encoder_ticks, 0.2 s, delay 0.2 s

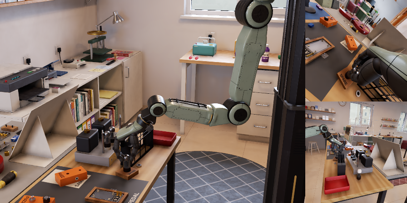R joints -14 0 104 -13 -69 21, 573 97 83, 0 0 -100, 99 -11 0, 18, tips 19 38 148, 31 76 150, 7 74 149, -13 49 72. Torso joints 759. Base. Camera 383 1571 839, 5 -94 -32, -100 -6 0
1889,2052,3227,1899,1260,2291,18,19,38,148,31,76,150,7,74,149,-13,49,72,759,0,0,2048

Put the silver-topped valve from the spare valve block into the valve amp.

1889,2059,3277,1903,1204,2278,3,23,67,137,29,61,145,7,61,143,-13,50,68,759,0,0,2048
